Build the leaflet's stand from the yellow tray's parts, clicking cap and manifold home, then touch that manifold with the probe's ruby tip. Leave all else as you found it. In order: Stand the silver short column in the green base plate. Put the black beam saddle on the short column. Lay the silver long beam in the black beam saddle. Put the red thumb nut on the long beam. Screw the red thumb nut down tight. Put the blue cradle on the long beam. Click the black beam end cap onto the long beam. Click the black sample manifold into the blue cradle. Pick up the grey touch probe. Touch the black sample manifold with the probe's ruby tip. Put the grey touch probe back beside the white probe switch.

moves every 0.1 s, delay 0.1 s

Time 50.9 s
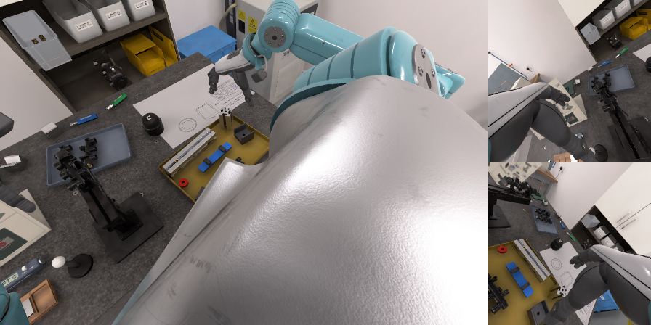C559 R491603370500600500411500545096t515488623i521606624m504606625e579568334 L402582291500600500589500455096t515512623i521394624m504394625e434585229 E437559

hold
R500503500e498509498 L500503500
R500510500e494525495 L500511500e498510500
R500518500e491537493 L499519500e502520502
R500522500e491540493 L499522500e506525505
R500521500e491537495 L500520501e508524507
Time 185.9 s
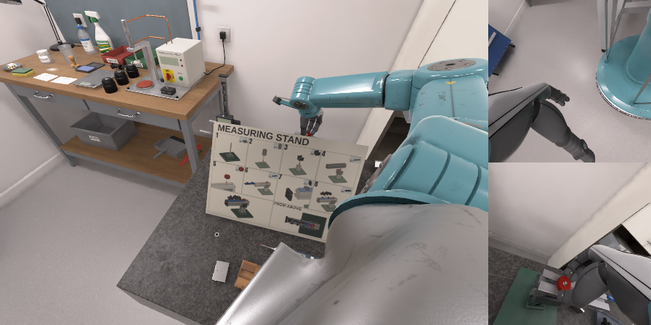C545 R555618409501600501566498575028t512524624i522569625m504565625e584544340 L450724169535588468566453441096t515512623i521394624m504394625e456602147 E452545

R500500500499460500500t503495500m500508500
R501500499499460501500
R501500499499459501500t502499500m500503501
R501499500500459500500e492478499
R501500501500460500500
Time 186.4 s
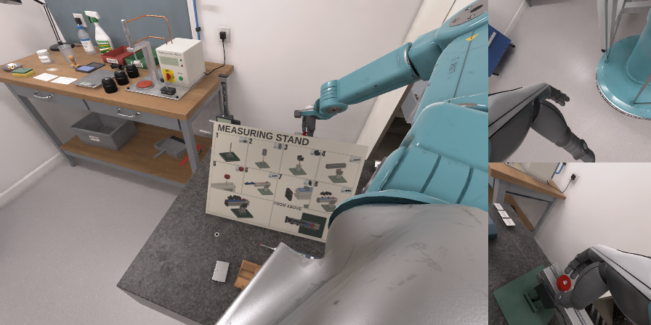C545 R555618409501600500498500600039t515519624i522573625m504574625e583522338 L450724170535588469566453441096t515512623i521394624m504394625e456602147 E452545

R500500501500460500500
R498499502500460501500
R498499501499459501500
R498500499499459501500
R500501498499463500500t500505500i499496500m500495500
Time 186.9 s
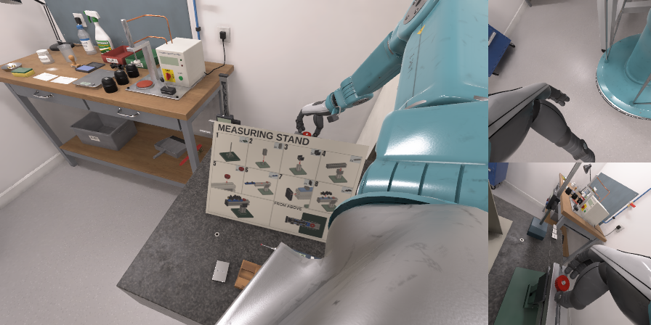C545 R555617410502600502431500572039t515520624i522573625m504574625e570517344 L450724169535588468566453441096t515512623i521394624m504394625e457602147 E452545

R501501498499470500500
R500500499499479500500t500505500i500495500m500494500
R500500500500490500500t500504500i500495500m500496500
R500500500500497501500t500504500
Rt500502499i500498499m500499499
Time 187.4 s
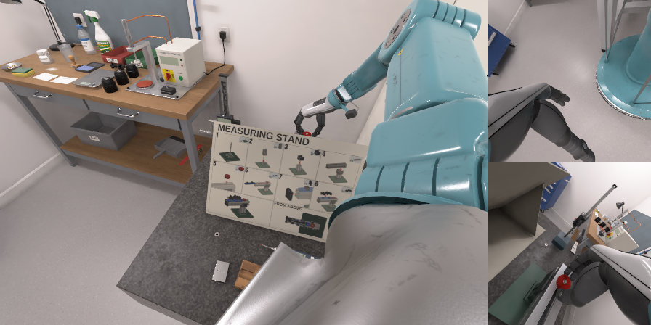C545 R556617409501600501408501539027t516525624i521569626m504567626e569526348 L450724169535588468566453441096t515512623i521394624m504394625e456602147 E452545

Rt500507499i500496499m500498499
R500500500500504500500t501511497i500492498m500497499
R499500500500512500500t501511497m500497499
R499500500500522500500t501512497i499489498m500495499
R499499501500531500500t501509498i499492498m500497499
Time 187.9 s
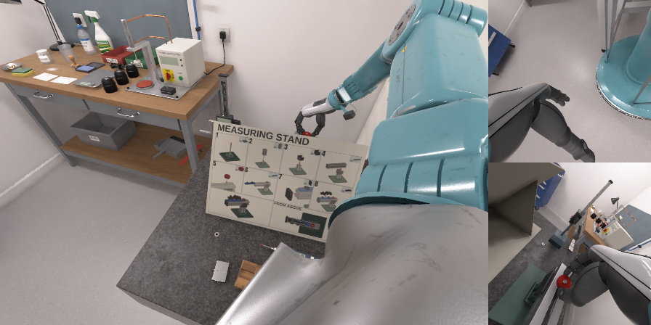C545 R555617409501600501413500549024t514527624i522568625m504565625e569524347 L450724169535588468566453441096t515512623i521394624m504394625e456602147 E452545

R500499501501538500500t503509498
R500499501501540500500t503511497
R501500500500541500500t504512497
R501500500500541500500t504513497i499493498
R500500499500540500500t504514497i499492498e532518485
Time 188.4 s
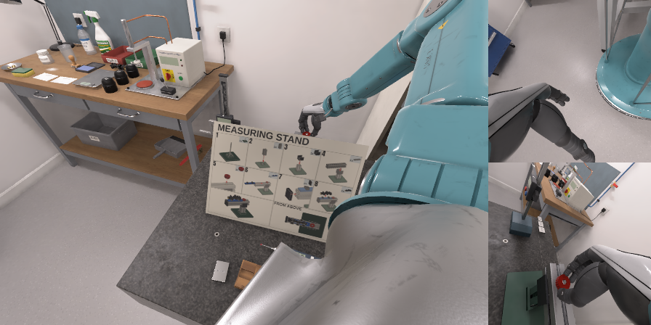C545 R556617410501600501459499591023t514527624i521566625m504563624e575516342 L450724169535588468566453441096t515512623i521394624m504394625e456602147 E452545

R499500500500540500500
R499500501501540500500
R499499501501540500500t504512497
R499500502501540500500t504510497i500492498
R500500503501541500500t504509498i500493498
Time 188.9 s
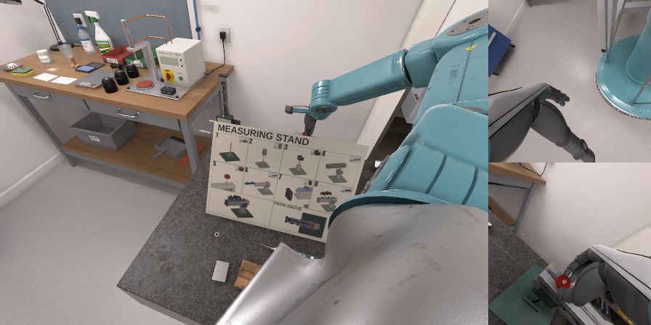C545 R556618409501600500531499595023t514528624i521567625m504564624e585527338 L450724170535588469566453441096t515512623i521394624m504394625e456602147 E452545

R500499502501538500500t503506499i500496499m500499500
R500499502501531500500t501502500i499500500m500501500
R500500502501519500500t501500500i500502500
R501500502500500500500t501499500i500502500m500502500
R502500502500482499500t501499500i500503500m500502500
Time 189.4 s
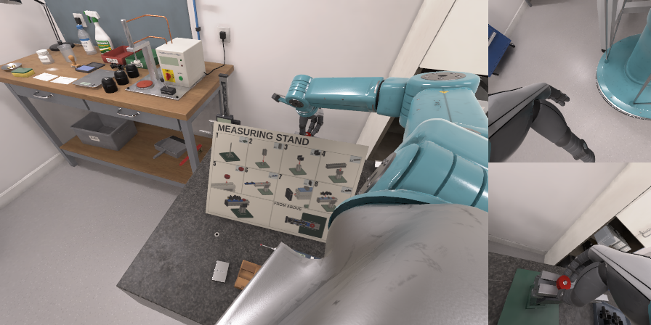C545 R555617409500600501578499563026t513525624i521568625m504565625e583549340 L450724169535588468566453441096t515512623i521394624m504394625e456602147 E452545

R501500501500469499500t501498500i500503500m500503500
R500500500500462500500t501496500i500505500m500507500
R501500500500459500500t501495500
R501500499499459500500m500505501
R501500499499459500500t501498500
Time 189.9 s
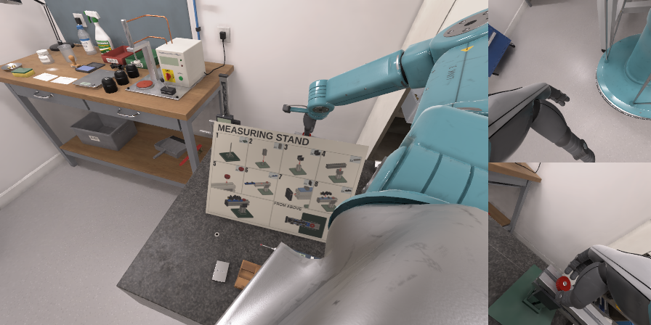C545 R555617409501600501528499596037t515520624i521573625m504572625e584528339 L450724169535588468566453441096t515512623i521394624m504394625e456602147 E452545

R501500500500459500500
R501500501500460500500t500501500m501501500
R501500501500460500500
R499499502500460500500e465491518
R497500501499459501500
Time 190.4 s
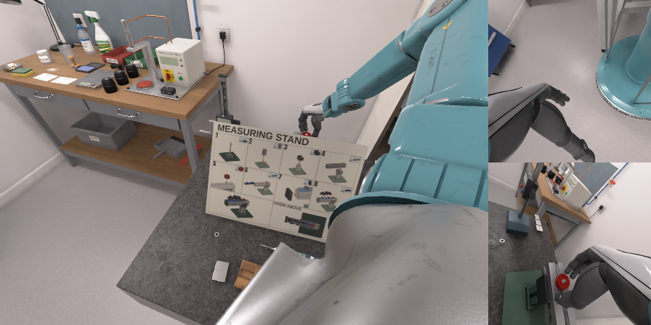C545 R556617410502600502455499589039t515520624i521574625m504574625e576516341 L450724169535588468566453441096t515512623i521394624m504394625e456602147 E452545

R498500499499459501500
R500501498499463500500t500504500i500496500m500495500
R500500499499470500500t500505500
R500500499499482500500t500505500i500496500m500495500
R500500499500501500500t500504500i500496500m500495500
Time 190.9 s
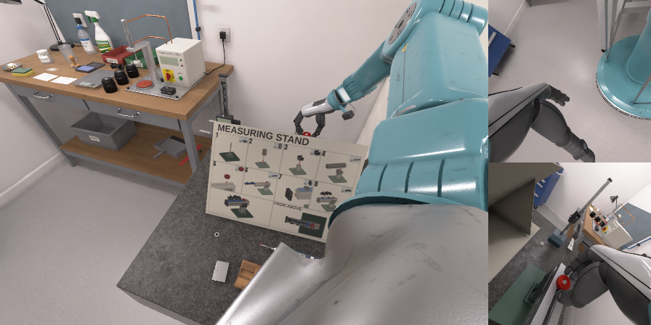C545 R555617409501600501412501548033t515523624i521571625m504571625e569524347 L450724169535588468566453441096t515512623i521394624m504394625e456602147 E452545

R500500500500519501500t500499500i500501500m499500500
R499499500501532501500t500505499i500497499m500498499
R500499500501538500500t501511497i500493498m500498498
R500500500500540500500t501517496i499489498m500494498
R500500500500541501500t502515496
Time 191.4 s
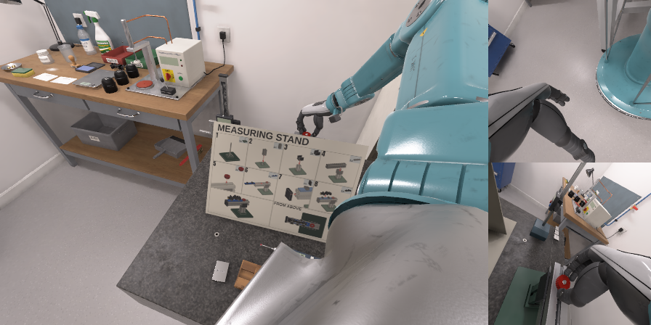C545 R555617409501600501433500575026t514526624i521567625m504567624e572518344 L450724169535588468566453441096t515512623i521394624m504394625e456602147 E452545

R501500500500541500500m500497500
R500500500500540500500e530518486
R499500500500540500500t504514497
R499500501500541500500
R500500501501541500500
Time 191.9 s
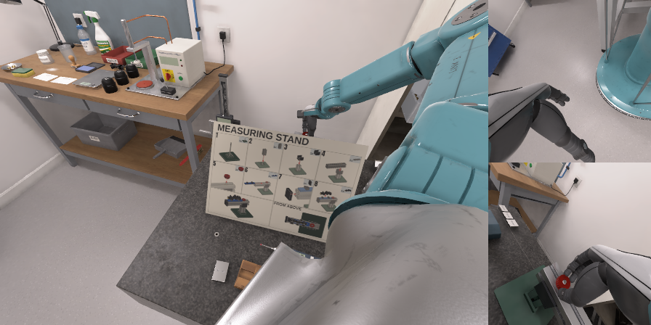C545 R555617409501600500509499600023t513527624i521567625m504564624e584522338 L450724170535588469566453441096t515512623i521394624m504394625e456602147 E452545

R500500501501540500500t504513497i500492498m500499500
R500500502501540500500t504511497i500494498
R500500502500538500500t503507499i500496499m500499500
R501500502500532500500t501501500i500499500m500500499
R501500502500522500500t501500500i499501500m500501500
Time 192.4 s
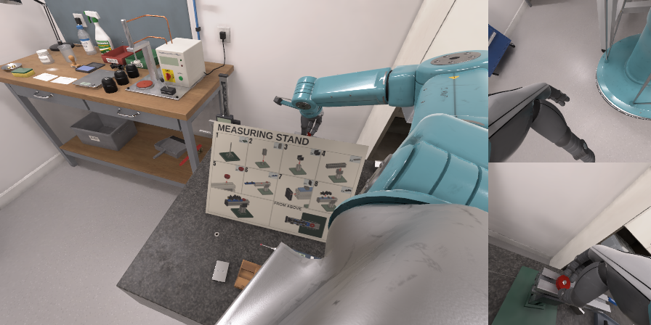C545 R555617409500600500572499570024t512527624i521567625m504564624e584541340 L450724169535588468566453441096t515512623i521394624m504394625e456602147 E452545

R501500501501511500500t501499500i499502500m500502500
Rt502499500i500503500m500502500
R501501501t501498500i500503500m500503500
Rt502495499i500505500m500507500
Rt502495500i500504500m500507501
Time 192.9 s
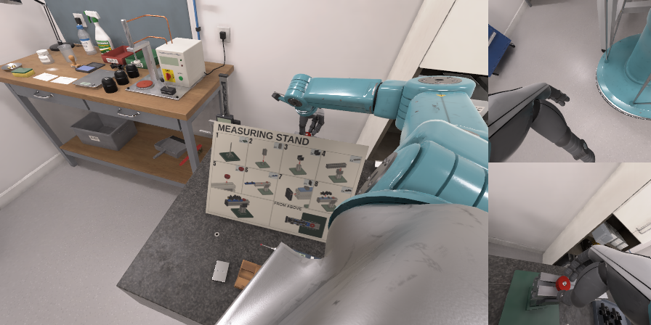C545 R555617409500600501581499559030t513523624i521570625m504567624e582550341 L450724169535588468566453441096t515512623i521394624m504394625e456602147 E452545

Rt502496500
Rt501499500
R499501500t501500500
R498502500m500501500
R499501500500494500500
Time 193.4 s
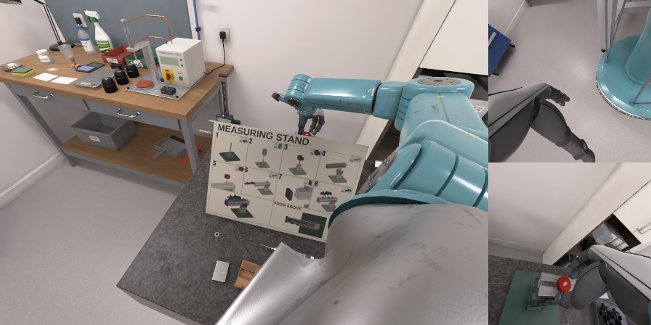C545 R555618409500600501581499559039t515519624i521574625m504573625e582551341 L450724169535588468566453441096t515512623i521394624m504394625e456602147 E452545

R500500500500486499500
R500500500500477499500
R499500500500470500500
R499500499499467500500
R500499499499466500500
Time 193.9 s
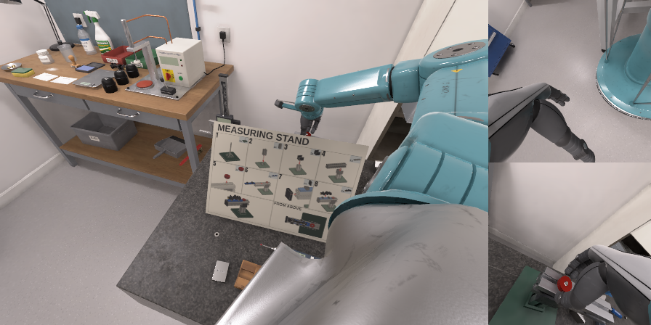C545 R555618410501600502559498581039t515519624i521574625m504574625e584538340 L450724169535588468566453441096t515512623i521394624m504394625e456602147 E452545

R500499500499466500500
R500500500500467500500t500501500i500499500m500499500
R500500500500471501500t500505500i500496500m500495500
R500499500500477501500
R500499500500487500500i500496500m500495500
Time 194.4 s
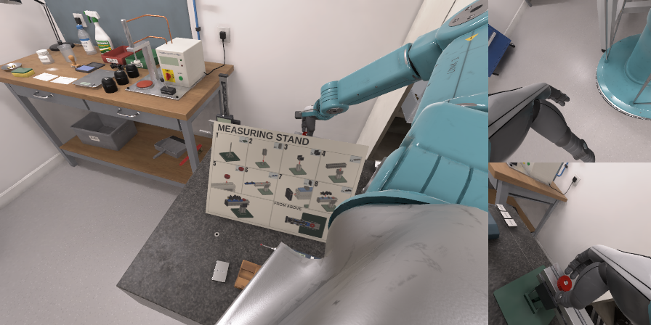C545 R555618409501600501499499600035t515522624i521571625m504571625e583522338 L450724169535588468566453441096t515512623i521394624m504394625e456602147 E452545

Rt500504500i500496500m500496500
Ri500496500m500497500
Rt500503500
Rt500503499
R500500501500505500500t501509498i500494498m500498499
R500500501500511500500t501516495i500490497m500496498
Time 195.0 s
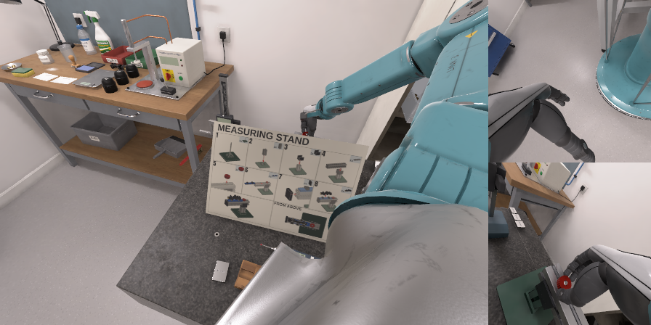C545 R555618409501600501492499600026t515525624i521567625m504566625e583521338 L450724169535588468566453441096t515512623i521394624m504394625e456602147 E452545

R500500500500521501500t502518495i500489497m500495498
R500500500500531501500t502521494i499487496m500494498
R500500501500536500500t504522494i499486496
R500500501500537500500t505524492i499485495m501493498
R500500501501537500500t507527491i499484495m501492498
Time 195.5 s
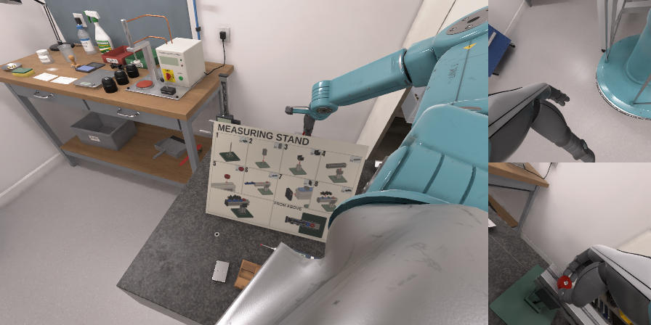C545 R555618409500600501528499596023t513527624i522566625m504565624e584528339 L450724169535588468566453441096t515512623i521394624m504394625e456602147 E452545

R501500501501538500500t510530489i498482494m501491497
R501500501500538500500t512531488i498482493m500491496
R501500501500537500500t514531488m500491496
R500500500500525500500t516531488
R499500500500511500500
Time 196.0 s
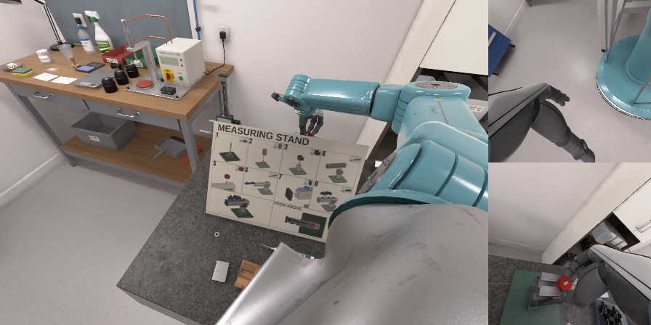C545 R555618409500600501585499552020t506528623i522564625m504563624e580555341 L450724169535588468566453441096t515512623i521394624m504394625e456602147 E452545

Rt518531488i497482493
R500500500500499500500
Rt520531488
hold
Rt520532487
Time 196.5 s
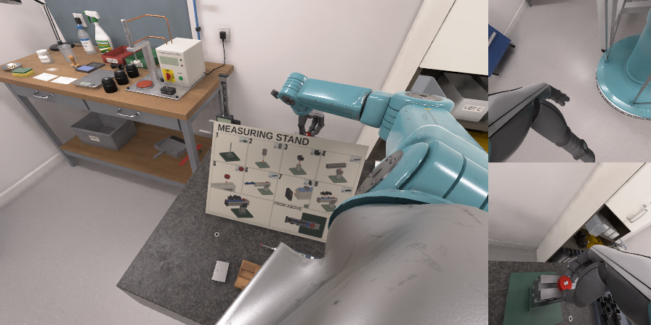C545 R555618409500600501589499546021t507528623i521565625m504564624e579558341 L450724169535588468566453441096t515512623i521394624m504394625e456602147 E452545

hold
Rt505519494i499489497m500495498
Rt491499500i501499500m500499500
Rt486490502i501503500m501501500
Rt487489502i501503500m501501500
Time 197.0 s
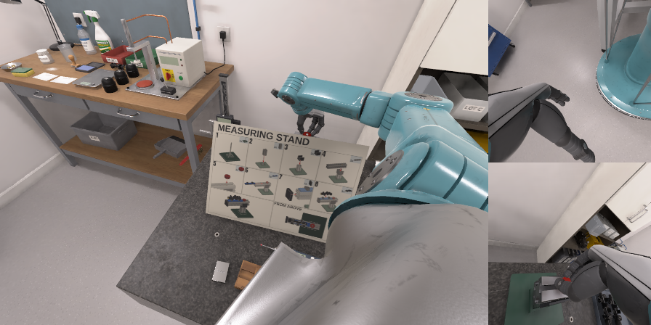C546 R555618410500600501589499545013t528536622i521564625m503565624e578558341 L450724169535588468566453441096t515512623i521394624m504394625e456602146 E452545

Rt489493501i500503500m501501499
Rt490497499i500503500m500502499
Rt493493499i500509500m500508500
Rt497493500i500509500m500507501
Rt503496501i500505501
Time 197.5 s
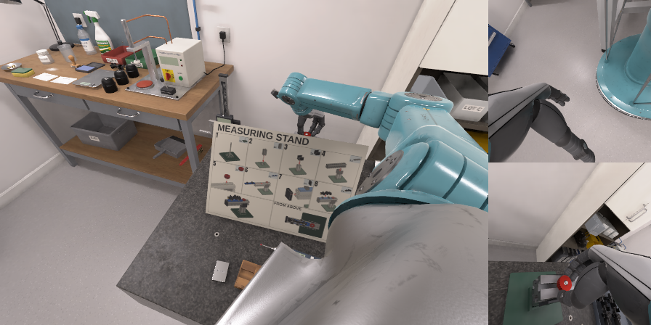C545 R555618409500600501589499545029t512524624i522568625m504567624e578558341 L450724169535588468566453441096t515512623i521394624m504394625e456602147 E452545

Rt504499501m500502501
R500496500
R500489500t502501500
R500484499500499500500t501496500i500504500m500505500
R500483497500496500500t501490500i500510500m500511500
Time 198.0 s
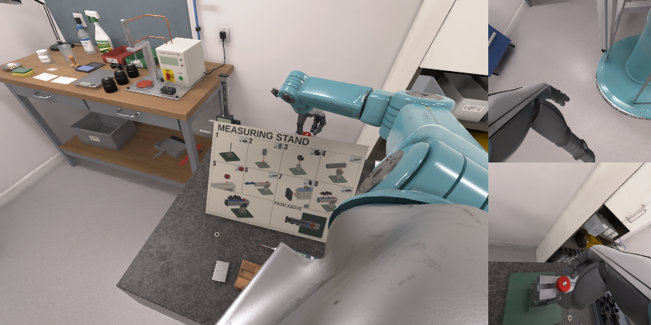C545 R555617409500600501589499545041t514519624i522575626m504574625e579557341 L450724169535588468566453441096t515512623i521394624m504394625e456602147 E452545

R501491495499495500500t501485500i500515500m500516500
R501502495499495500500t501482500i500517500m500518500
R500508496t500481500i500518500m500518500
R500506498500498501500t500485499i500514499m500514499
Rt500491499m500508500
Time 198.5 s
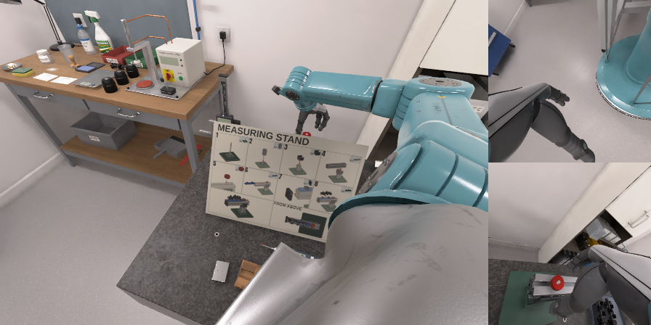C545 R555613407500600500586500551075t515502624i522592626m504592626e582551341 L450724169535588468566453441096t515512623i521394624m504394625e456602147 E452545

R500500500500500500500
Rm500501500
R500500500
B499500498
B495501491
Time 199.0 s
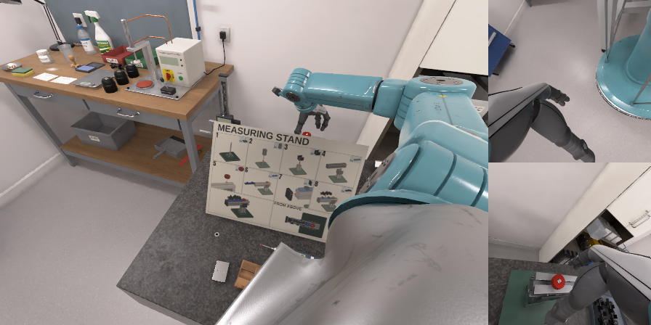C545 R555614407500600500586500552096t515490624i522601626m504603625e582551341 L450724169535588468566453441096t515512623i521394624m504394625e456602147 E452545

B489503480
B484505469
B478507459
B473508449
B470510441
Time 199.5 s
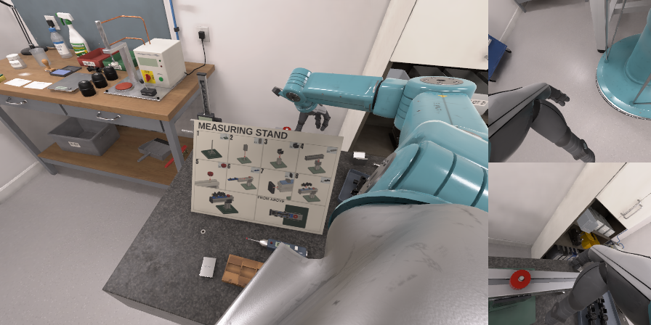C545 R555614407500600500586500552096t515490624i522601626m504603625e582551340 L450724169535588468566453441096t515512623i521394624m504394625e457602147 E452545

B467511435
B463512430
B461513426
B461513424
B461513423
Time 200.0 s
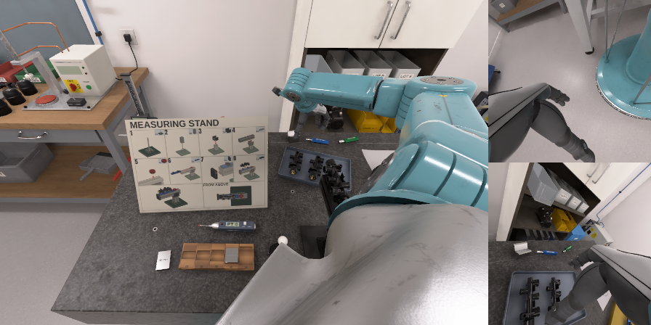C545 R555614407500600500586500552096t515490624i522601626m504603625e582550340 L450724169535588468566453441096t515512623i521394624m504394625e456602147 E452545

B461514424
B462513427
B464512432
B468510438
B472509445
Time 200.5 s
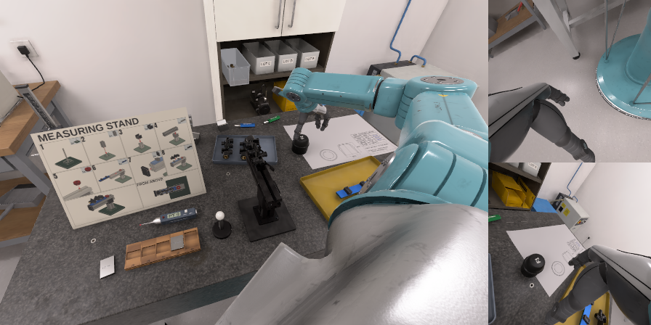C545 R555614407500600500586500552096t515490624i522601626m504603625e582550341 L450724170535588469566453441096t515512623i521394624m504394625e456602147 E452545

B476508453
B480506462
B485504472
B491502483
hold
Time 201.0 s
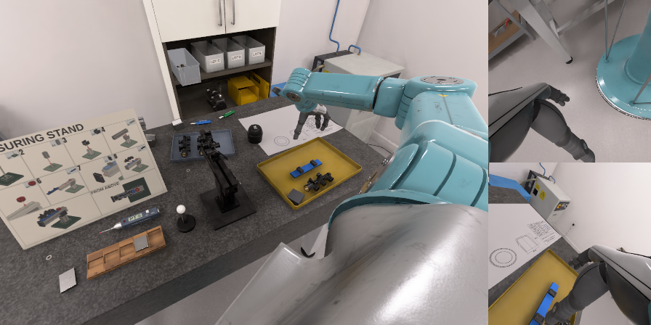C545 R555614407500600500586500552096t515490624i522601626m504603625e583550340 L450724170535588469566453441096t515512623i521394624m504394625e456602147 E452545

hold
hold
hold
hold
R499512495
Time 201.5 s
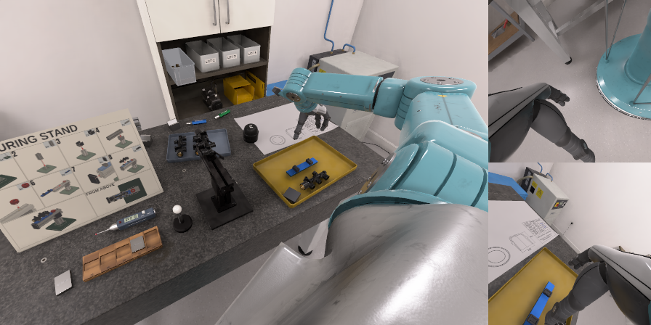C545 R555614407500600500586500552096t515490624i522601626m504603625e582551341 L450724169535588468566453441096t515512623i521394624m504394625e456602147 E452545

R499526490
R500541487500499500500
R501547489500498500500
R501542493
R501531497500499500500
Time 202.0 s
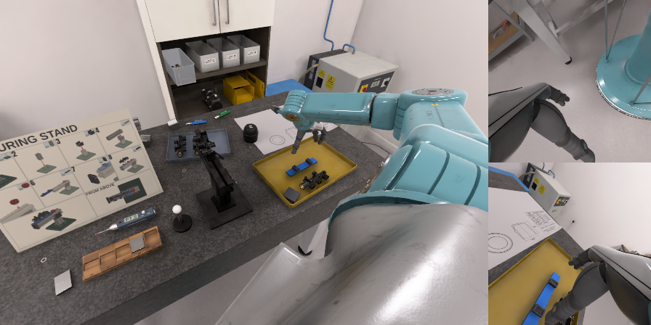C545 R555626403500600500585500553096t515490624i522601626m504603625e582557339 L450724169535588468566453441096t515512623i521394624m504394625e456602147 E452545

R500516499
R500505499
hold
R500500500
R500502500
